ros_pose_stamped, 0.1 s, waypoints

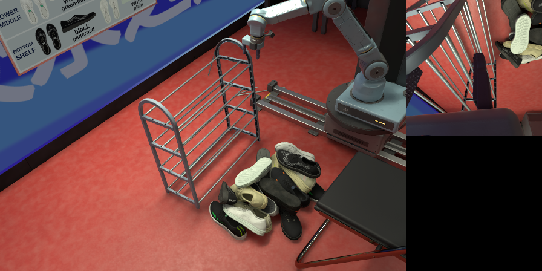R 410 -446 610, 0 -5 -100, -1 100 -5, 70. Base. Camera 1728 525 1593, -50 -55 -67, -67 74 -10
pose: {position: {x: 0.4097, y: -0.4458, z: 0.6104}, orientation: {x: -0.005, y: 1.000, z: -0.026, w: 0.002}}
gripper: {position: 0.0702}
base: {forward: 0.0000, left: 0.0000, turn_left: 0.000}

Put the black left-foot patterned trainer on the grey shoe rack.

pose: {position: {x: 0.4080, y: -0.4462, z: 0.5994}, orientation: {x: 0.000, y: 1.000, z: 0.000, w: 0.000}}
gripper: {position: 0.0720}
base: {forward: 0.0000, left: -0.0135, turn_left: 0.000}
